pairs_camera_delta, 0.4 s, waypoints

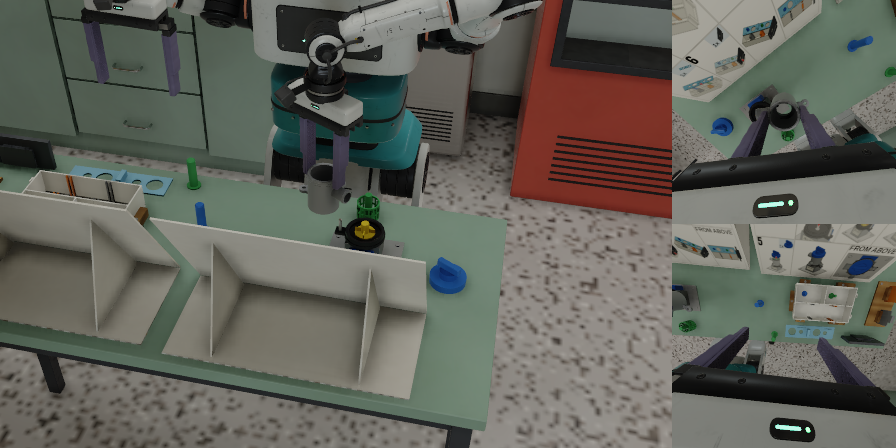R -350 -253 1482, -1 76 66, -96 -20 21, 128. L -21 -90 1484, -2 76 66, -77 -42 47, 57. Base. Camera 1085, 1 -76 -65

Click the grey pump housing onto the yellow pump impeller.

R: position x=+0 y=+0 z=+0 rotation rx=+0.0 ry=+0.0 rz=+0.1 | L: position x=+70 y=+21 z=-4 rotation rx=+0.5 ry=-18.8 rz=-17.1 grip=-10 | base forward=+0 left=+0 turn_left=+0.0
